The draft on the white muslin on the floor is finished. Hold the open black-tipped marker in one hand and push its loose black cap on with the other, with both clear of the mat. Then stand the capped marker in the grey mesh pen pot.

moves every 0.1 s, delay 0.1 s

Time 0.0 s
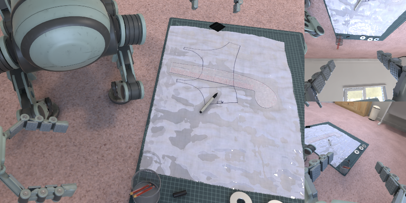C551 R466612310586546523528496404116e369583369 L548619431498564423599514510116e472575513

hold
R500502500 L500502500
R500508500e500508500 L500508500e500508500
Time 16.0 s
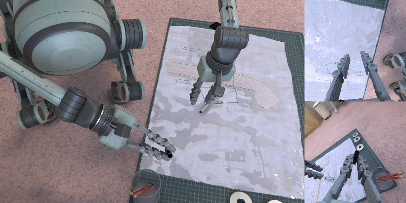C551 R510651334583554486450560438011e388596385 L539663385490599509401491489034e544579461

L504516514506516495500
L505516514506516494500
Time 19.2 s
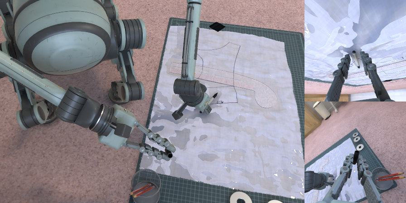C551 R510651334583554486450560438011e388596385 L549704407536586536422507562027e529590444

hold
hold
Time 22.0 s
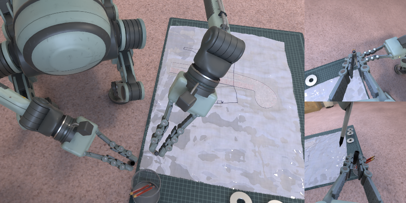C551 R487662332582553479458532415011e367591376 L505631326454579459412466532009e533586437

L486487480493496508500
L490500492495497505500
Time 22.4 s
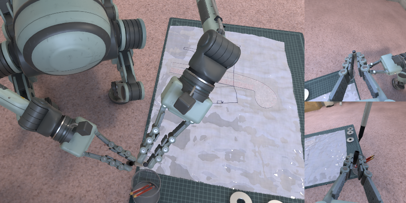C551 R486662332582553479458532415011e366590375 L500627318449570449414460530009e529589434

L498506504
hold
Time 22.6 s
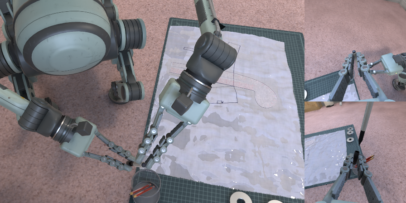C551 R486662332582553479458532415011e366590375 L499629319450570449414460530009e528589435

hold
hold
R500495498499500500500
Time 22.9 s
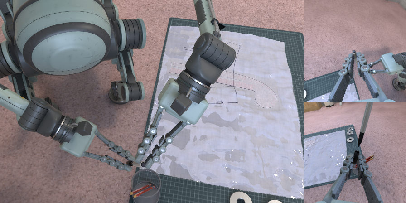C551 R486662332582553479458532415011e366590375 L499629319450570449414460530009e528590436

R500489495498499500500
R501488494
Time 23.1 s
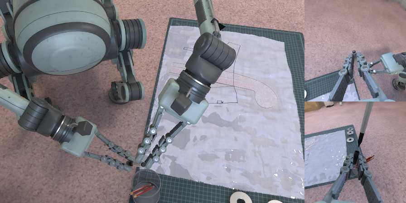C551 R486661332582553479458531415011e366591376 L499629319450570449414460530009e528589436

R502488494
R501489496
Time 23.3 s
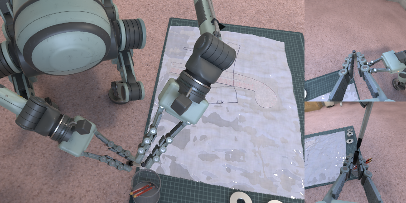C551 R486658330582553479459530414011e366590375 L499629319450570449414460530009e528589436

R500492497
R503497498
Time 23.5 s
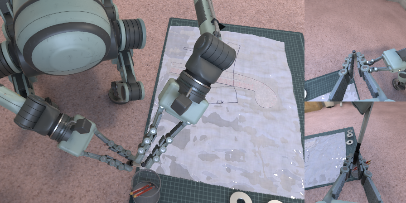C551 R487656329582553479459530414011e365590376 L499629319450570449414460530009e528589435

R506499497
R504498500
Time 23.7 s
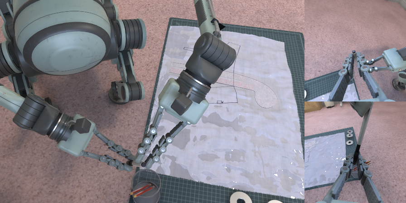C551 R487655329582553479459530414011e365590375 L499629319450570449414460530009e528589436

R500498502
R498499500
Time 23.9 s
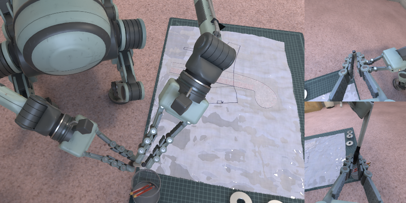C551 R488655329582553479459530414011e366591375 L499629319450570449414460530009e528589436

R498500496
R499498496
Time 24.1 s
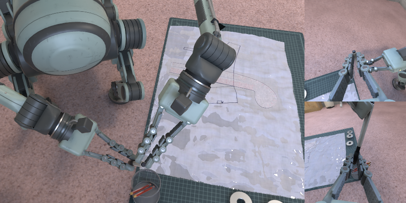C551 R488654329582553479459530414011e366591376 L499629319450570449414460530009e528589435

R501495498
R503493498 L500500500
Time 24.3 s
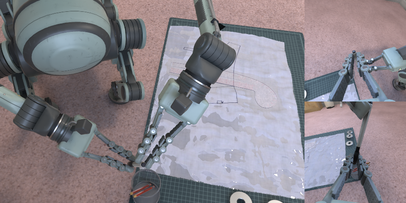C551 R488654328582552479459530414011e366590375 L499629319450570449414460530009e528590436

R503493498
R502494498
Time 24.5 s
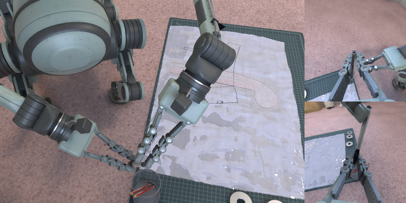C551 R488653327582552479459530414011e366590375 L499629319450570449414460530009e528590435

R501495498
hold
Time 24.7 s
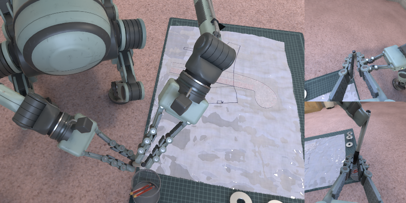C551 R488651327582553479459530414011e366590375 L499629319450570449414460530009e528589435

R501498499
hold
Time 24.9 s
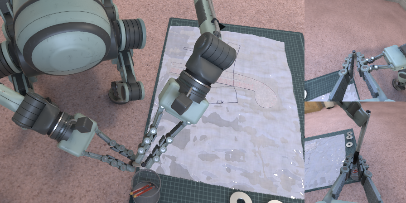C551 R489651327582553479459530414011e366590375 L499629319450570449414460530009e528589435

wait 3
R501498500
hold
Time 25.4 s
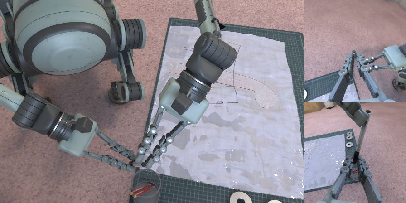C551 R489651327582553479459530414011e366590375 L499628319450570449414460530009e528589435

R501498499
hold
hold
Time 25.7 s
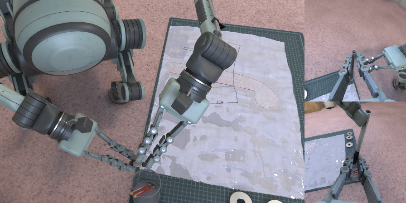C551 R489651327582553479459530414011e366590375 L499628319450569448414460530009e528589435

R501497499 L498505502
R501496498499500499500 L498506503502501500500
R502493498 L497508504
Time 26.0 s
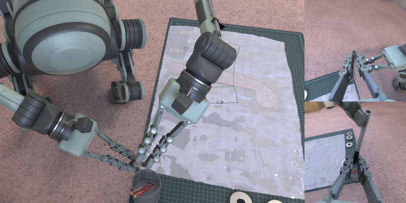C551 R489651327582553479459530414011e366590375 L499628319450569448414460530009e528589435

R503491496499501498500 L497510505503501499500
R503490495 L496512506
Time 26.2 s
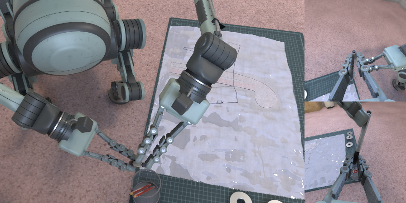C551 R489650327582553479459530414011e366590375 L499628319449569449414460530009e528589435

R504489494498501497500 L496512506503502499500
L496512506
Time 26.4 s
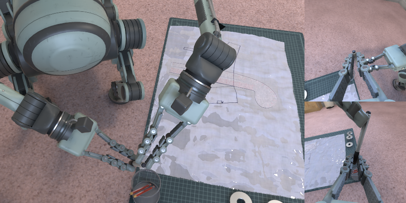C551 R489650327582553479458531414011e366591375 L499629319450569449414460530009e528589435

hold
R504489495 L496513507504501499500
hold
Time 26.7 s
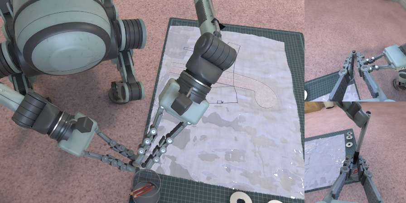C551 R489650327582553479458531414011e366591375 L499628319450570449414460531009e528589435

hold
R503490495 L497511506
R503492496 L498509505503501499500
R502496497498500498500 L499506503502501500500
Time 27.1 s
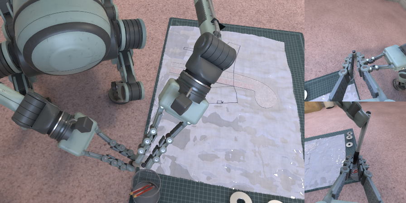C551 R489650327582553479458531414011e366591375 L499628319450570449414460531009e528589435

R501499499499500499500 L499503502
R500501501 L499501501501500500500
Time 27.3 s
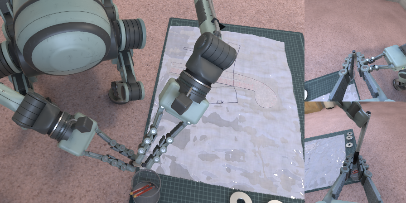C551 R489650327582552479459530414011e366590375 L499628319450569449414460531009e528589435

R499502501499500500500 L500500500
L500500500
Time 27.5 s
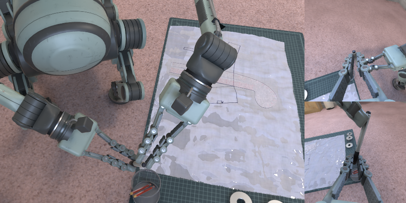C551 R489650327583552479459530414011e366590375 L499628319450570449414460531009e528589435

R499503501
hold
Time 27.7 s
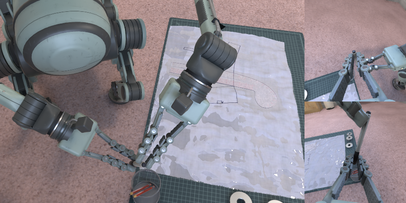C551 R489650327583552479459530414011e366591375 L499628319450570449414460531009e528589435

L500499499
R499501501500500501528
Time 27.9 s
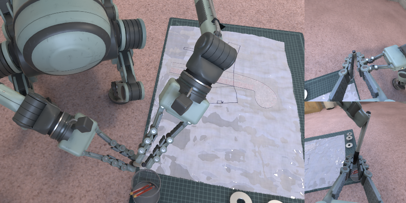C551 R489651327583552478459530414011e366591375 L499629319450570449414460531009e528589435

L500499499
L500500500
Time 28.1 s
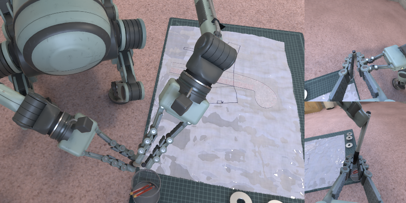C551 R489651327582552478458530414011e366591375 L499628319449570449414460531009e528589435

R500501501
R500500500
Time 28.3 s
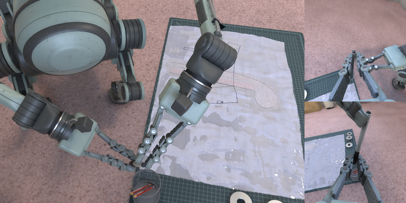C551 R489651327582553478458530414013e366591376 L499628319449570449414460530009e528589435

R498497499
R494495501
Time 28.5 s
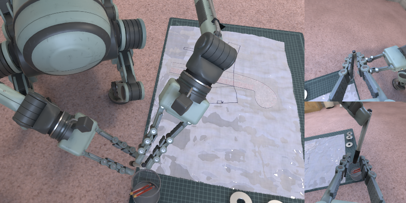C551 R489651327582553479458530414033e366591376 L499628319450570449414460530009e528589435

R483489504
R473482507e468494505 L500501501
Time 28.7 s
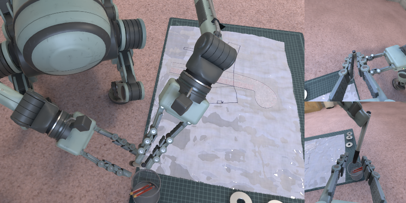C551 R487650327582553479458530414039e365591376 L499628319450570449414460530009e528589435

R468479509e463491506 L499503503498501499500
R468479508 L499507506495503497500
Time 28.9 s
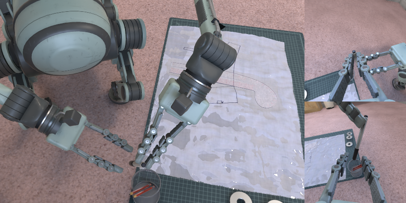C551 R481646329582553478458529414039e358590378 L499629319450570449414460530009e528589435

R470480508 L498512510491505496500
R473483507 L497517514488506494500
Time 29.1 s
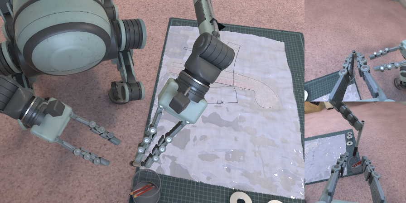C551 R474641331582553478458529414039e350588380 L499630320450569448413463534009e528590437

R484489505 L497520516486507493500
R494495502 L497521517485507493500
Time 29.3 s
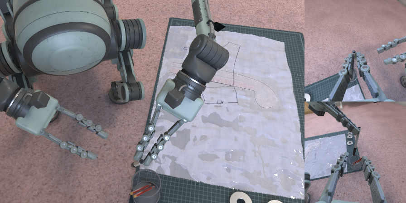C551 R468637332582553478458529414039e343585381 L498634323450566444414470541009e527591443

L496521517485508493500
L496520517485508493500
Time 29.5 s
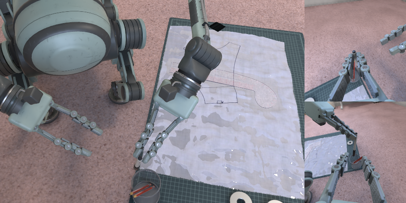C551 R466636333582553478458529414039e341584382 L497638327451562439415480549009e526593449

R500500500 L496519517486507493500
L497518516487507494500
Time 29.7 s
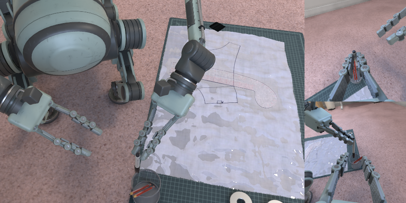C551 R466636333582553478458530414039e341584382 L496643331450558436417490556009e525593454

L498514511490505495500
L498509507494503497500
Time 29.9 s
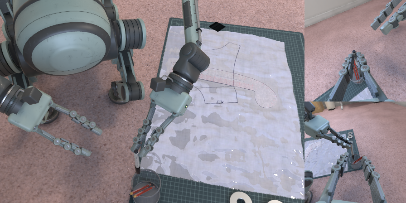C551 R466636333582553478458530414039e341584382 L496647334449553433420500560009e523594458

L499504503498502498500
hold
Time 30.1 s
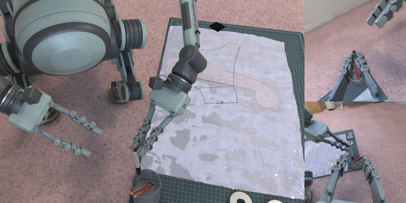C551 R466636333582553478458530414039e341584382 L495649336449551431422505562009e521595460

L500500500
hold
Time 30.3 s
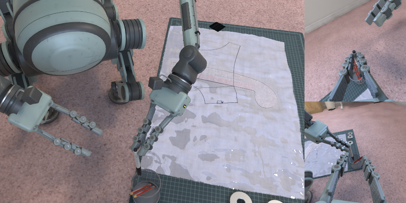C551 R466636333582553478458530414039e341584382 L495649336449551431422506562009e521595460

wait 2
R500501500
R499501500 L500500500499500500500
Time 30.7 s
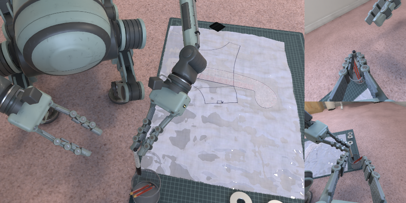C551 R466636333582553478458530414039e341584382 L495650336449552431422506563009e521595460

hold
R500500500
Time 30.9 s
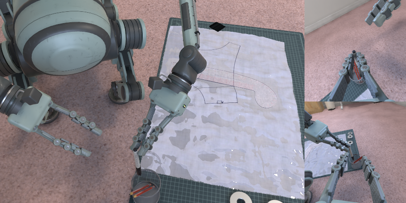C551 R466636333582553478458530414039e341584382 L495650336449551431422506563009e521595460

hold
hold
L500504500
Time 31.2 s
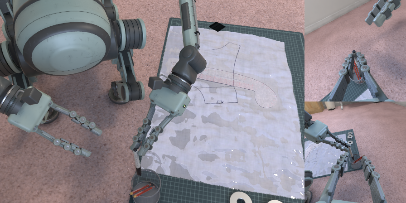C551 R466637333582553478458530414039e341584382 L495650336449551431422507562009e521595460

L500511500
L500521500
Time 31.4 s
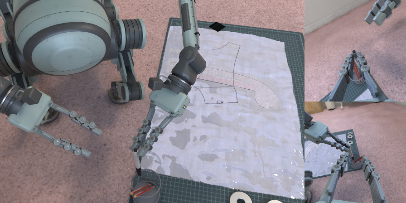C551 R466637333582553478458530414039e341584382 L495651336449551431422507563009e521595460

L500530500
L500535500
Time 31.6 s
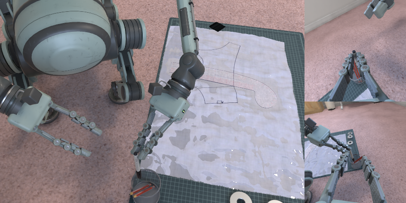C551 R466637333582553478458530414039e341584382 L495656336448551431422506563009e519596459

L500536500
L500534500
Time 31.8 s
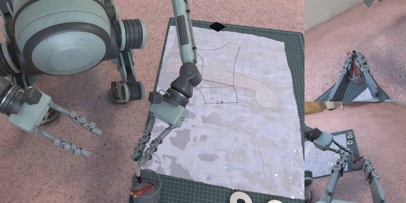C551 R466636333582553478458530414039e341584382 L495664336448550431422506563009e516598456

L500530500
L500523500
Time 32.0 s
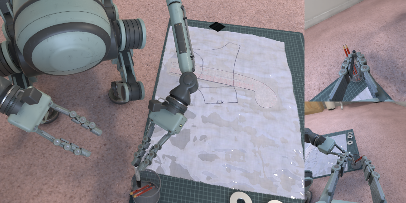C551 R466636333582553478458530414039e341584382 L495672336448550431422506563009e512599452

L500517500
L501510500
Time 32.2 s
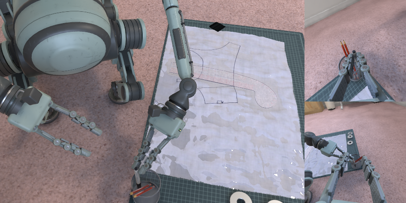C551 R466636333582553478458530414039e341584382 L495676336449551431422507563009e510599449

L500506500
hold
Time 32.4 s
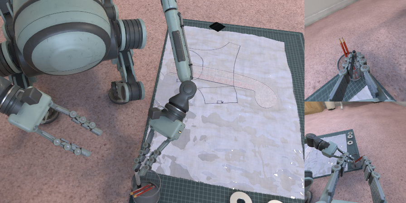C551 R466637333582553478458530414039e341584382 L495678336449551431422507563009e509600447

L500501500
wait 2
L500500500500500500517
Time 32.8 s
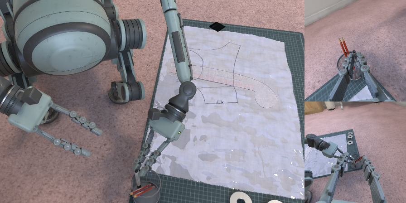C551 R466637333582553478458530414039e341584382 L495679336449551431422507562009e508600446

hold
hold
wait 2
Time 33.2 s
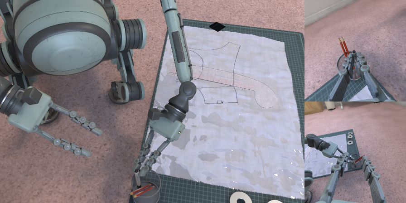C551 R466637333582553478458530414039e341584382 L495679336449551431422507562010e508600446

hold
hold
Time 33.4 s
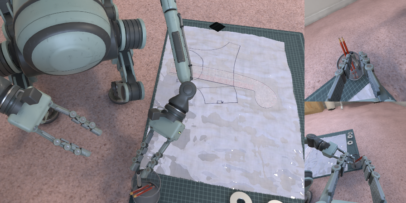C551 R466636333582553478458530414039e341584382 L495679336449551431422507562027e508600446

hold
hold
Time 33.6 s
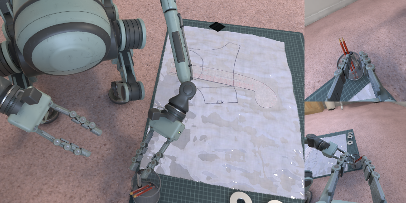C551 R466636333582553478458530414039e341584382 L495679336449551431422507562027e508600446

hold
L500499501
